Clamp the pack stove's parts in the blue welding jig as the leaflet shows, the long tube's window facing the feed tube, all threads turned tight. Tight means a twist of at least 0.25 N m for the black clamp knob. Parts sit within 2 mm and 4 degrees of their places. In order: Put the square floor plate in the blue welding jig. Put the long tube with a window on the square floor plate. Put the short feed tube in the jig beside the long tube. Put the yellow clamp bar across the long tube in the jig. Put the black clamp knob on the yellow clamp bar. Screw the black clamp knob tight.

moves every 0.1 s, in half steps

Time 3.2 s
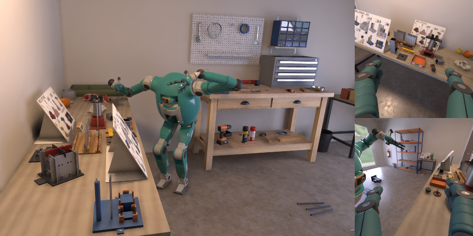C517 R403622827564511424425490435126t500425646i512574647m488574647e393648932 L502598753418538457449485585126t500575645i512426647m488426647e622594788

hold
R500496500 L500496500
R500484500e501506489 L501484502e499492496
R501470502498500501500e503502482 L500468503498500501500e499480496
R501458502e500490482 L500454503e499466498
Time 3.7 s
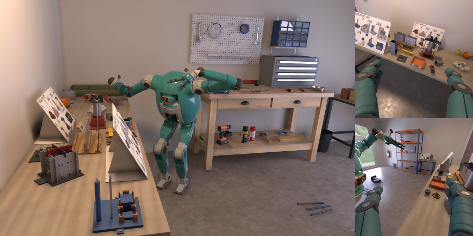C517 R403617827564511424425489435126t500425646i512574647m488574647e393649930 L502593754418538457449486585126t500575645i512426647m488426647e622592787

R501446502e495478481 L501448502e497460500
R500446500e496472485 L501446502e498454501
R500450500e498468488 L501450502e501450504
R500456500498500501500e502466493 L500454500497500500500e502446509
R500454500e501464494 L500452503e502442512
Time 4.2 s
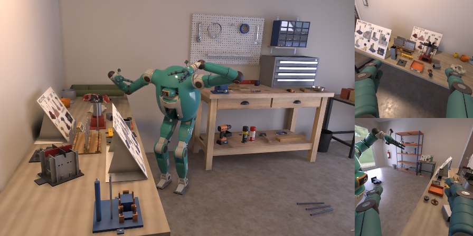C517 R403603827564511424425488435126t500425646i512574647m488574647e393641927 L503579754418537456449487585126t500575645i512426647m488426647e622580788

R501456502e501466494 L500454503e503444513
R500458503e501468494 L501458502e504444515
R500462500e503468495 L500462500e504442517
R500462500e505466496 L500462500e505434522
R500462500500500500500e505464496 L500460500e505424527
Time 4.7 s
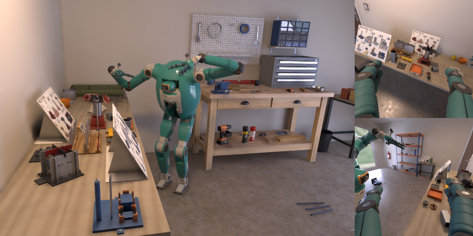C517 R403591827564510424425488435126t500425646i512574647m488574647e393632925 L503567754418537456449487585126t500575645i512426647m488426647e623563793

R500464500e505464496 L499466498e503412534
R499476498502500499500e507470496 L497478497502500499500e499398543
R497494497503500497500e509482498 L498496494504500499500e494412536
R497504497504500499500e504494499 L498506494
L499510496502500499500
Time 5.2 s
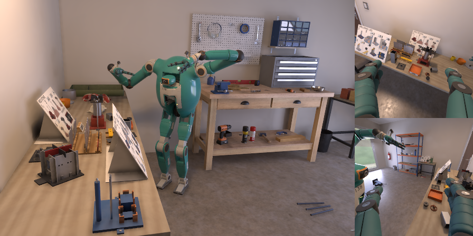C517 R403588827564511424425491435126t500425646i512574647m488574647e395626924 L502565753418538457448485584126t500575645i512426647m488426647e622541801

R502498499
hold
hold
R491476495511510501500
R480454488524518504500
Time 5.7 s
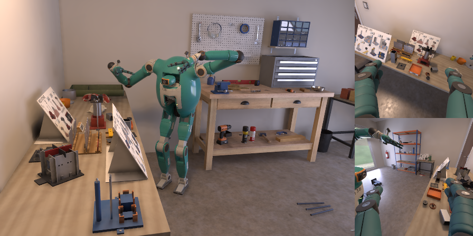C517 R402585826560516422422494438126t500425646i512574647m488574647e393624925 L502564753418538457449486585126t500575645i512426647m488426647e622542801

R477446485528522505500
R479448484527522504500
R477450482527524504500 L500498500
R475452482525524502500
R471454480525526502500
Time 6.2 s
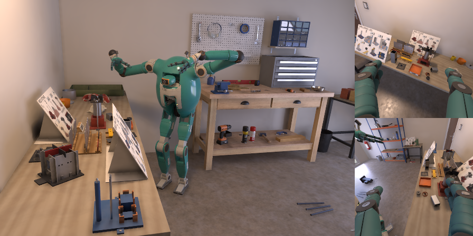C517 R395572821542539418410505456126t500425646i512574647m488574647e381598927 L502564753418538457449486585126t500575645i512426647m488426647e622542801

R469456479524526504500
R470460476524526504500
R467462476522528505500
R465464474521528503500
R464466473521528503500
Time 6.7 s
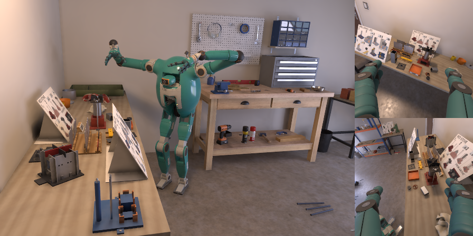C517 R386563815522556420403508478126t500425646i512574647m488574647e376573923 L502564753418538457449486585126t500575645i512426647m488426647e622542801

R463470471521530506500
R463474471519530505500
R460478471518530506500
R459480469518532506500
R459480469518532506500
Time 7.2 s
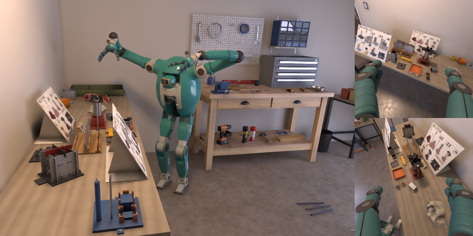C517 R374557806496572430401505511126t500425646i512574647m488574647e378551914 L502564753418538457449486585126t500575645i512426647m488426647e622542801

R462482469515530506500
R471488477509522505500
R481492487507514505500
hold
R497500500
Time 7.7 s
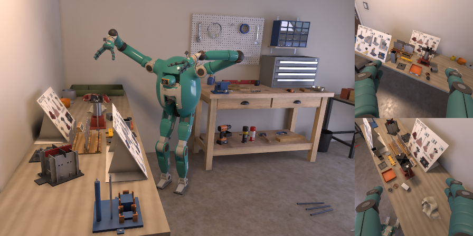C517 R368555802484576438403500525126t500425646i512574647m488574647e382538907 L502564753418538457449486585126t500575645i512426647m488426647e622542801

hold
R500500500
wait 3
B501501500
B501502499
B502504498
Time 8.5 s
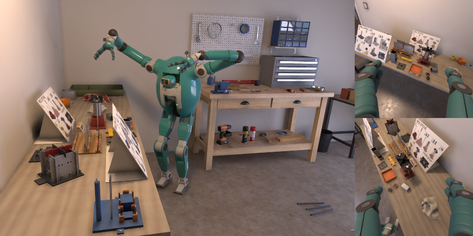C517 R368555802484576437403500525126t500425646i512574647m488574647e382539907 L502564753418538457449486585126t500575645i512426647m488426647e622542800

B503505498
B504506497
B504508497
B504509496
B505510496
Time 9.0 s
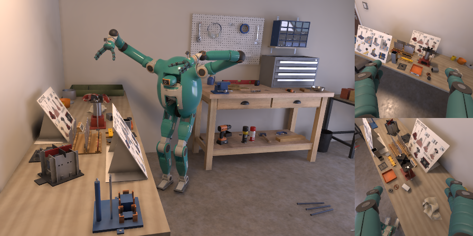C517 R370555800483576438403500526126t500425646i512574647m488574647e385539905 L504564750418538458450486585126t500575645i512426647m488426647e624542796

B506511495
B507512495
B508513494
B508515494
B509516493
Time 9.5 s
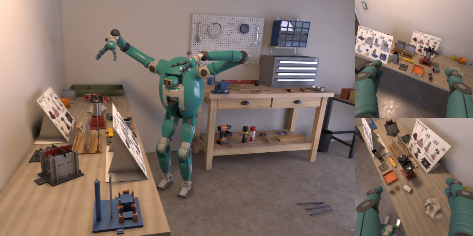C517 R373555796482576438404500528126t500425646i512574647m488574647e390539902 L506564744417538460451486586126t500575645i512426647m488426647e627542787

B510517493
B510518492
B510519492
B511520491
B512521491
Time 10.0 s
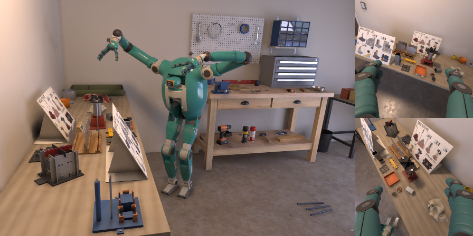C517 R378555791480576438405500531126t500425646i512574647m488574647e398539896 L509564735416538462454486588126t500575645i512426647m488426647e631542774

B513523491
B513524490
B514525489
B514525489
B515526489
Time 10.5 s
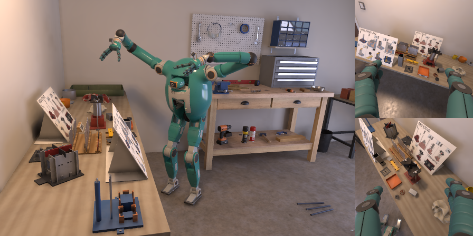C517 R384555784478576439406500535126t500425646i512574647m488574647e407539888 L512564723414538465457486589126t500575645i512426647m488426647e636542758

B516527488
B516529488
B516530487
B517530487
B518531487
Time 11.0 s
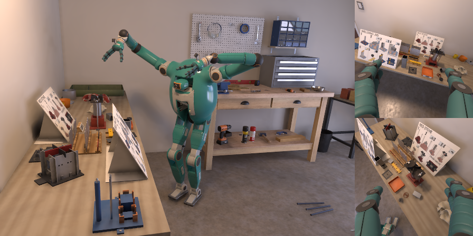C517 R389555776475576440408500538126t500425646i512574647m488574647e419539878 L515564709413538469461486591126t500575645i512426647m488426647e640542737

B518532487
B518533486
B519534485
B520534485
B520534485
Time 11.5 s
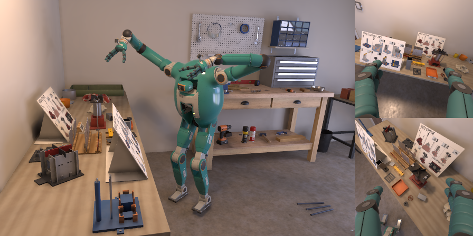C517 R396554766472576442410500543126t500425646i512574647m488574647e431539866 L519564693411538474466486593126t500575645i512426647m488426647e645542714

B520535485
B520537485
B520537484
B521537484
B522538484
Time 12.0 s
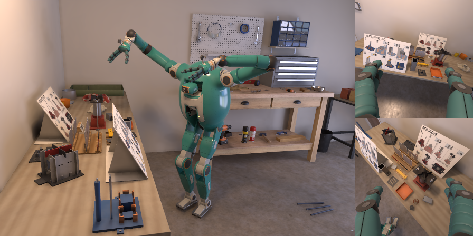C517 R404554754468576444413500549126t500425646i512574647m488574647e444539852 L521564672410538479472486595126t500575645i512426647m488426647e649542687

B522538484
B522538483
B522539483
B522540483
B523540483
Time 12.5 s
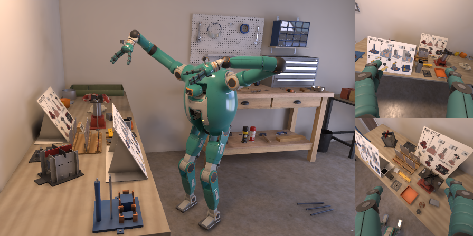C517 R411555741465576446416500554126t500425646i512574647m488574647e457539836 L522564652409538485478486597126t500575645i512426647m488426647e651542659

B523540483
B523540483
B523541482
B523541482
B524542482
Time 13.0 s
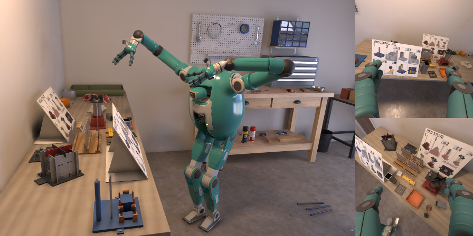C517 R417555727461576448420500560126t500425646i512574647m488574647e469539819 L522564631408538491485486598126t500575645i512426647m488426647e651542629

B524541483
B523541483
R498500501 B523541482
B524541482
B524541482
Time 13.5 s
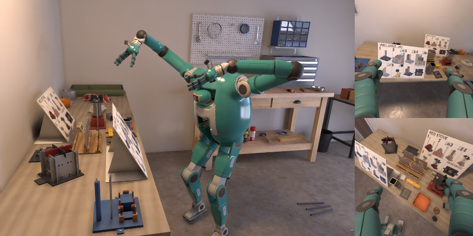C517 R422554712458576451424500565126t500425646i512574647m488574647e480539801 L521564609408538497491486599126t500575645i512426647m488426647e649542599

B523542482
B523541482
B524542482
B523541483
B523541483
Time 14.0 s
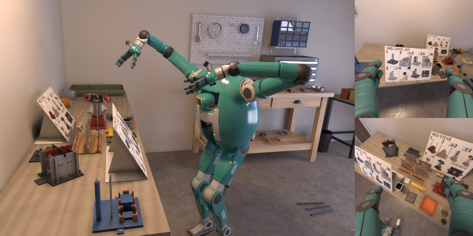C517 R426554697455576454429500570126t500425646i512574647m488574647e490539781 L518564588408538503498486599126t500575645i512426647m488426647e645542569

B523540483
B523540483
B523540483
B522539483
B522539483
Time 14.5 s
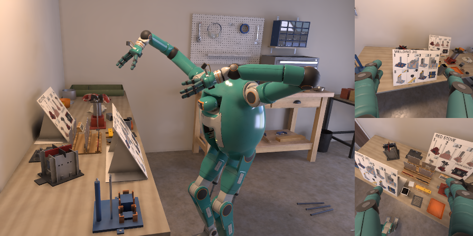C517 R429554683452576456433500574126t500425646i512574647m488574647e499539762 L514564569408538509503486599126t500575645i512426647m488426647e639542540

B522539483
B522539483
B522538484
B521537484
B521537484
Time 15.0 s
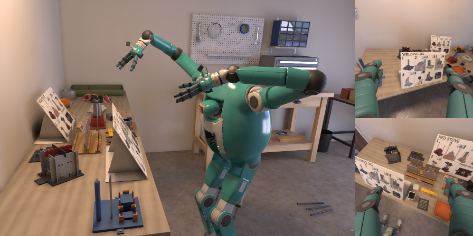C517 R431554667449576460438500578126t500425646i512574647m488574647e506539744 L509564547409538515510486598126t500575645i512426647m488426647e632542513

B521536484
B520536485
B519535485
B519535485
B519534486
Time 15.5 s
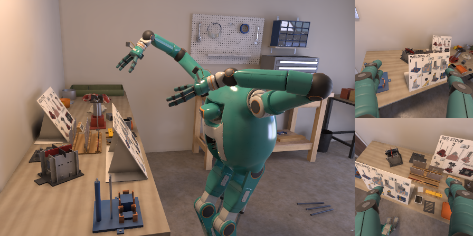C517 R433554654447576463443500582126t500425646i512574647m488574647e511539726 L503564530410538520516486598126t500575645i512426647m488426647e624542489

B519533486
B518531486
B518531487
B517530487
B517529487
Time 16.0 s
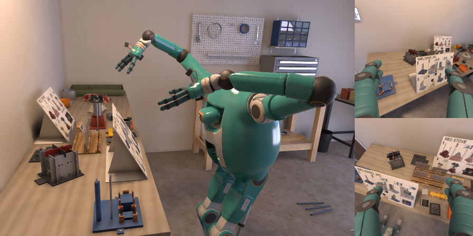C517 R433555643445576465446500584126t500425646i512574647m488574647e515539710 L497564516411538524520486597126t500575645i512426647m488426647e616542467

B516529488
B515528489
B515527489
B515526489
B514525489
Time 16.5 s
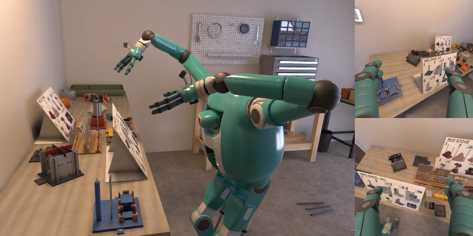C517 R433554632444576468451500587126t500425646i512574647m488574647e518539696 L491564502412538529525486596126t500575645i512426647m488426647e608542449

B513523489
B513522490
B512522491
B511521492
B511520492
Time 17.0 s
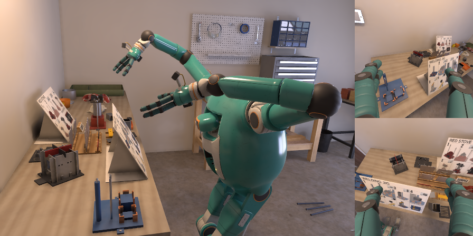C517 R432555623443576470454500589126t500425646i512574647m488574647e520539684 L486564491413538532529486595126t500575645i512426647m488426647e601542434

B511519492
B510517492
B509516493
B508515494
B507514494
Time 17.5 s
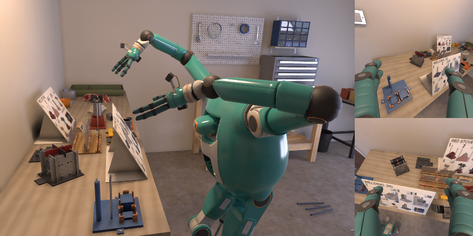C517 R431555617442576472456500590126t500425646i512574647m488574647e521539675 L481564483414538534531486594126t500575645i512426647m488426647e595542423

B507512494
B506511495
B506510496
B505509496
B504508497
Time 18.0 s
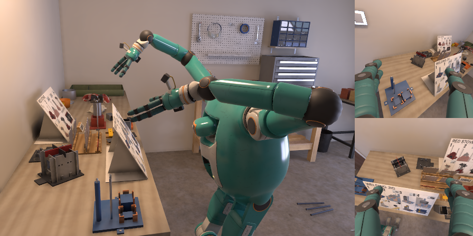C517 R431555613441576473458500591126t500425646i512574647m488574647e521539670 L478564479415538536533486593126t500575645i512426647m488426647e591542416

B503506498
B503505498
B502504498
B502503499
hold
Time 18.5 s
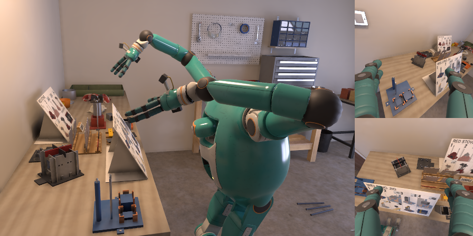C517 R431555611441576473459500591126t500425646i512574647m488574647e521539667 L477564477415538537534486593126t500575645i512426647m488426647e589542413

hold
hold
hold
hold
hold
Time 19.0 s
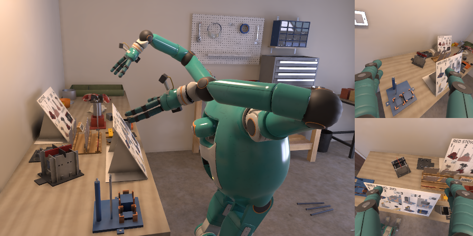C517 R431554611441576473459500591126t500425646i512574647m488574647e521539667 L477564476415538537534486593126t500575645i512426647m488426647e589542413

hold
R497498503503498503500
R493496504506496508500
R485494504509496511500
R480490507514494517500
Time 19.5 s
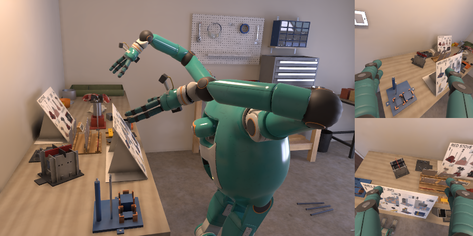C517 R429554612438574475457494590126t500425646i512574647m488574647e521538667 L477564476415538537534486593126t500575645i512426647m488426647e589542413

R476486509521490522500
R472482510525486526500
R471476511528486531500e507494499
R468470511534484534500
R466462510542480538500
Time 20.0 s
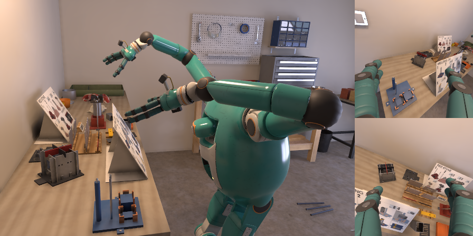C517 R421547615423561483452461579126t500425646i512574647m488574647e522537667 L477564476415538536534486593126t500575645i512426647m488426647e589542413

R465460508547478541500
R467454504553476545500e506496501
R472448500558476545500e508494501
R478440492566474549500e508494501
R484440484573472551500e508496501
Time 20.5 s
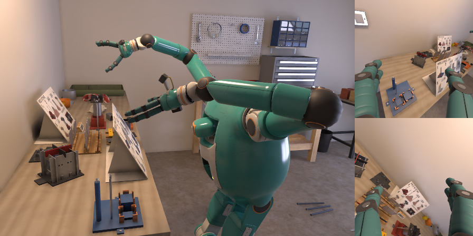C517 R412534615406532488466413535126t500425646i512574647m488574647e523536667 L477564476415538537534486593126t500575645i512426647m488426647e589542413

R492438475577470553500e510496502
R500442466583472553500e508498504
R510444458587472555500e510498502
R518456449590472555500e510498502
R525458446590472558500e508506506
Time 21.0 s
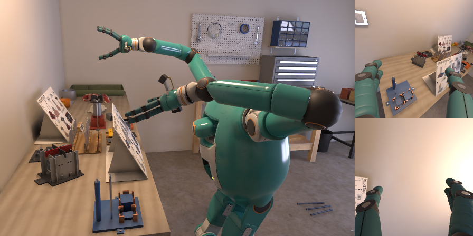C517 R413518605404497472515412456126t500425646i512574647m488574647e526535667 L477565476415539536533485593126t500575645i512426647m488426647e589543413

R528452456580472559500e507512512
R524460472566470554500e500524516
R521468485555468551500e496530517
R521488488554468546500
R521512488557470541500
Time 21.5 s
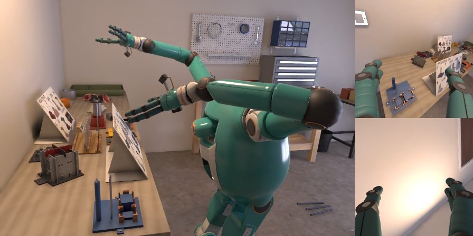C517 R421509596423479439564471429126t500425646i512574647m488574647e526540671 L477564476415538536534486593126t500575645i512426647m488426647e589543413

R521532488559472537500e483532511
R517556489562472531500
R512578495566472526500
R507598502566474520500e481522503
R506604508567474518500e480516498
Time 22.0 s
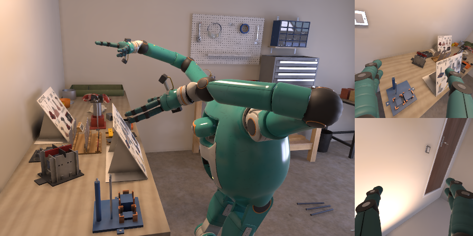C517 R425526594446504416581530449126t500425646i512574647m488574647e521548673 L477564476415538536534486593126t500575645i512426647m488426647e589542413

R507610518570474512500e476516496
R503616529569476505500e472516495
R500616541567478502500e474512493
R501612551566480498500e472512492
R505604559565480493500e474510490
